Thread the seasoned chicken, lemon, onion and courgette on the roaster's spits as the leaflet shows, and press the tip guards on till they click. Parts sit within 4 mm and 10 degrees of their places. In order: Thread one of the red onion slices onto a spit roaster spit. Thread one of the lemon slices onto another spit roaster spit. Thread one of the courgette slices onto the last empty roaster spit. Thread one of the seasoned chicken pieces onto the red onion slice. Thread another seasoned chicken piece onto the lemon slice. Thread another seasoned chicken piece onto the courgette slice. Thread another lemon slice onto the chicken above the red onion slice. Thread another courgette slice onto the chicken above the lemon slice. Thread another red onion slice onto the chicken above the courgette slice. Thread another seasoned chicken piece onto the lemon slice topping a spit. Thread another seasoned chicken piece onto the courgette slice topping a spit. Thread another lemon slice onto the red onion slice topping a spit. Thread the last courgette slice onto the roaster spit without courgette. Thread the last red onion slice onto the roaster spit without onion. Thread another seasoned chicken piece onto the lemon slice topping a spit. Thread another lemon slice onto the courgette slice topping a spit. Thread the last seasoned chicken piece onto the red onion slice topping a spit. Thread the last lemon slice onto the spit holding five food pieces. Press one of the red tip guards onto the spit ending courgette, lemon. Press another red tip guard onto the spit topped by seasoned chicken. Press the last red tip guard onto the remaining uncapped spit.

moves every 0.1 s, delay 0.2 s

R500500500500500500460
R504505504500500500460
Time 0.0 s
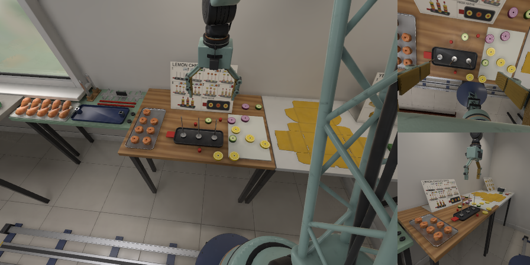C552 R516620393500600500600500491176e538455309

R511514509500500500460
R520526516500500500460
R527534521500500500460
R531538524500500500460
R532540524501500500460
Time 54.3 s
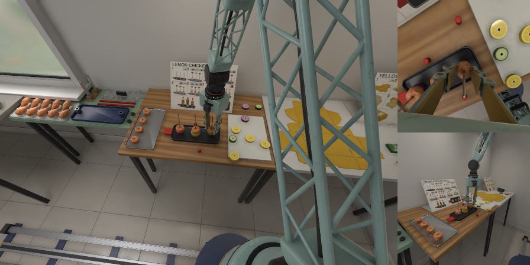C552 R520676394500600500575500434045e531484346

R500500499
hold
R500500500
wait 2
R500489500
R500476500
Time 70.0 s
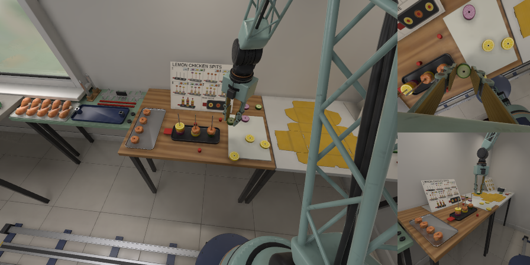C552 R542648388501600501575500434042e549465326

R450483510
R447490511
R446494511
R448499510
R453502509
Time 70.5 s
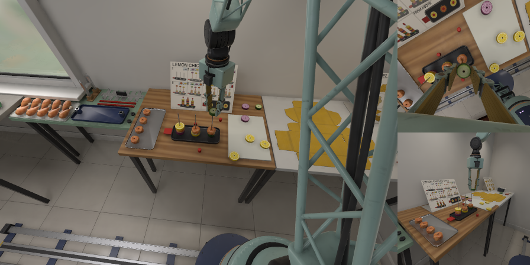C552 R514637393502600500575498434042e533463320

R464506507
R476508505
R487509502
R494507501
R498505501
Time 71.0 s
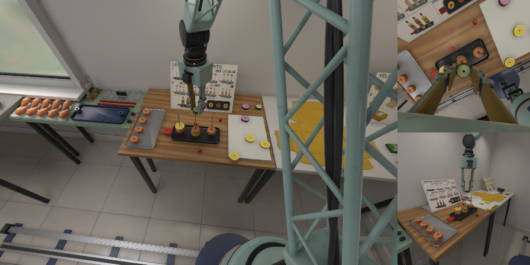C552 R498639396501600499575499434042e524466322

R499503501
R500502500
hold
hold
hold
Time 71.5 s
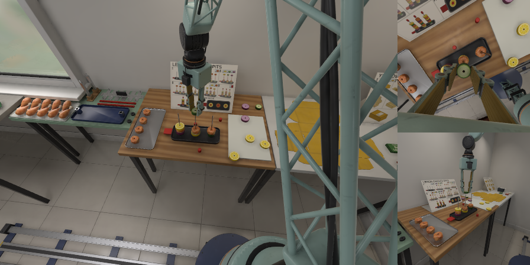C552 R497641397500600500575500434042e524467324

R499504500
R499508500
R499511500
R500512500
R500515500
R500522500
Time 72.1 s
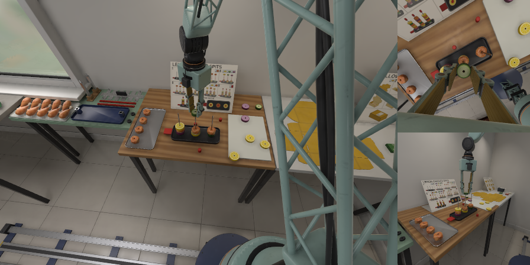C552 R497644396500600499575499434042e523469326

R500535500
R500546500
R500548500
R500540500
R500528500
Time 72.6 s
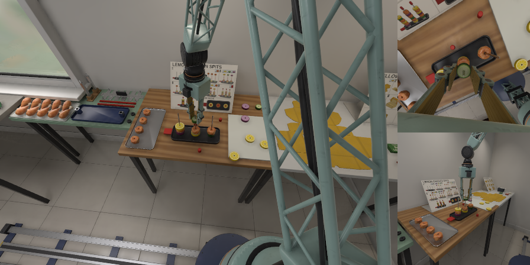C552 R497659396500600499575499434042e520477335

R500518499501500500518
R500508499
hold
hold
hold
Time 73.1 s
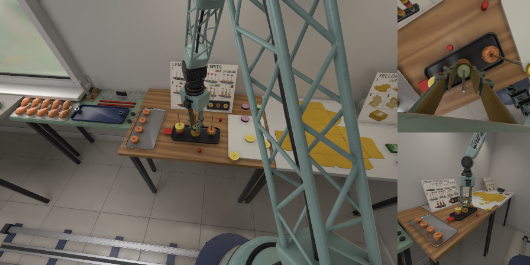C552 R497673396500600500575499434054e517485342

hold
hold
hold
R500486501
R500471500
R500455500
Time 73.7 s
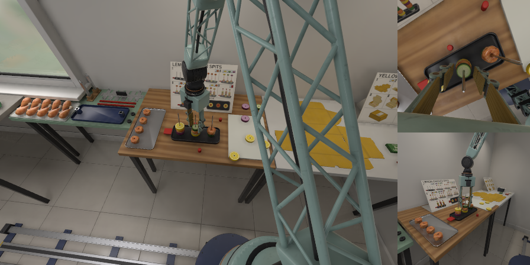C552 R497671396500600500575500434060e517484341

R500447500500500500508
R504443502
R511445503
R526461511
R541478516
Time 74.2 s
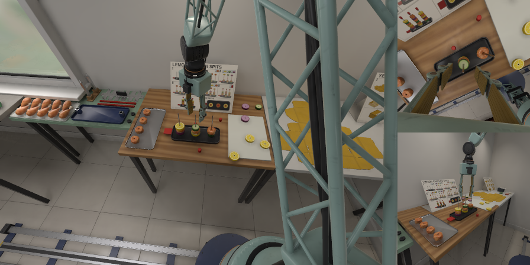C551 R499645397500600501575501434068e524469326

R551499520
R553513520
R552521520
R552523520
R551522519
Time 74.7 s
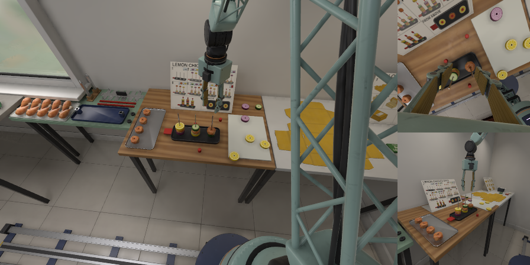C552 R520642406499600500575501434068e535468328

R551523519
R551523520
R552523520
R552523520
R551524519
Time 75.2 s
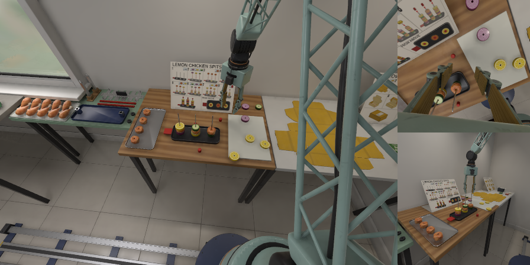C552 R546654416499600499575500434068e550477341

R550526519
R546527517
R536526513
R524523509
R513517505
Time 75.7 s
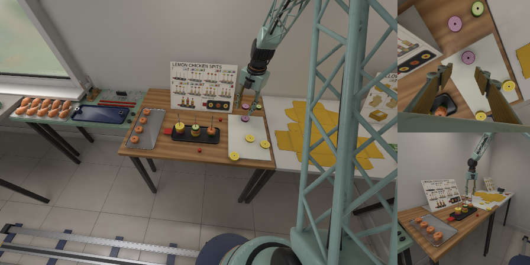C552 R572668426498600499575500434068e567491354

R506512502
R501506501
hold
hold
hold
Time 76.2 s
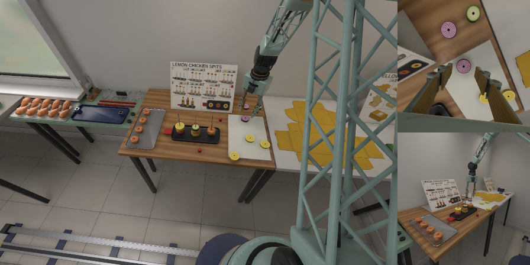C552 R576673428500600500575500434068e569495357

R500510500
R500520500
R500526500
R500524499
R500518500
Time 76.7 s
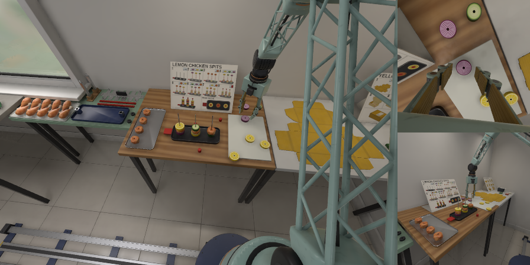C552 R576679428500600500575500434068e569497359

R500513500
R500506500
hold
R500500500
R500500500500500500478
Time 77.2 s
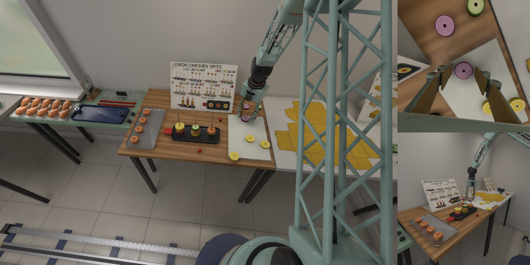C552 R576686428500600500575500434068e570503364

R500500500
hold
hold
hold
hold
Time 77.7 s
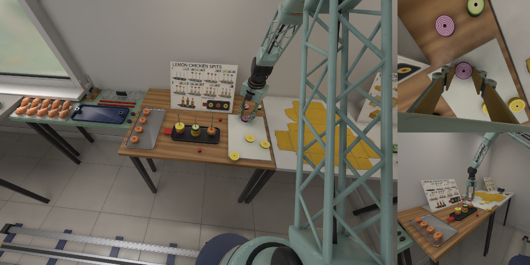C552 R576686428500600500575500434048e570503364

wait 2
R499487499
R496473498
R485461491
R473460485
R464462479
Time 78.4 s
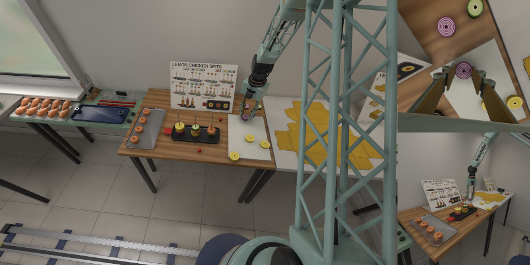C551 R575678427500600500575500434047e568495358

R460465477
R458469476
R458469476
R458469475
R457470475
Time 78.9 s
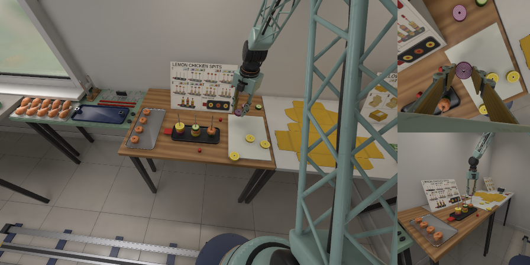C552 R556660416501600502575500434047e554479343

R457470475
R457471475
R457472476
R458476476
R466485480
